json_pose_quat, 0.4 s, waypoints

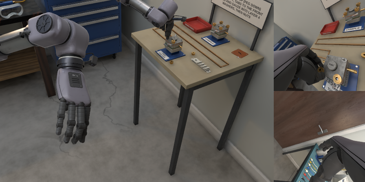R 339 -368 292, -13 -48 -87, 90 -42 10, 96, tips 15 -12 123, 26 105 124, 5 106 125, -16 106 122, -40 102 103. L 220 492 104, -1 0 -100, 37 -93 0, 13, tips 15 -34 124, 22 -62 125, 5 -61 125, -11 -40 66, -27 -38 59. Base. Camera 700 -662 797, -37 65 -66, 86 52 3
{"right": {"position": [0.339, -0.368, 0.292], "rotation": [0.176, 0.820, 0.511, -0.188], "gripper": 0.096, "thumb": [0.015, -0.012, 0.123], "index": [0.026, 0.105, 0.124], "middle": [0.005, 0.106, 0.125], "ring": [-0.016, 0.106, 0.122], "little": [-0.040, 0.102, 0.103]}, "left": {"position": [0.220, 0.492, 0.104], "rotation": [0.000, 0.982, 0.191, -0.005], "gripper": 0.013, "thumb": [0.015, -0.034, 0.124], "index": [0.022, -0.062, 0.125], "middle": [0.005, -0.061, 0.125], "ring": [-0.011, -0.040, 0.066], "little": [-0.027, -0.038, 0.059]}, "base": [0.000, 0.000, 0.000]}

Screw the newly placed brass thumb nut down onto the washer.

{"left": {"position": [0.221, 0.492, 0.103], "rotation": [0.000, 0.958, -0.286, 0.000], "gripper": 0.000, "thumb": [0.018, -0.062, 0.112], "index": [0.021, -0.045, 0.119], "middle": [0.005, -0.046, 0.118], "ring": [-0.011, -0.040, 0.061], "little": [-0.027, -0.038, 0.055]}}
